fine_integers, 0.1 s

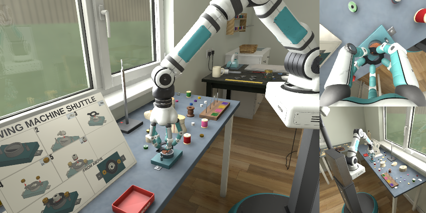R 576 227 79, 0 1 -100, -90 43 1, 44, tips 0 -25 145, 28 -10 146, 20 26 146, -19 26 146, -27 -10 146. Base. Camera 432 965 506, 20 -92 -35, -98 -20 -3
57637,22657,7873,-16736,26563,119,4411,0,-2537,14486,2765,-1014,14618,1976,2606,14594,-1915,2574,14577,-2675,-991,14644,0,0,0

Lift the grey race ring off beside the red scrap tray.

58852,25817,8554,-12375,28856,102,2923,0,-2227,14357,1695,-581,14173,1282,1750,14174,-1323,1816,14245,-1583,-479,14177,-7,2,0
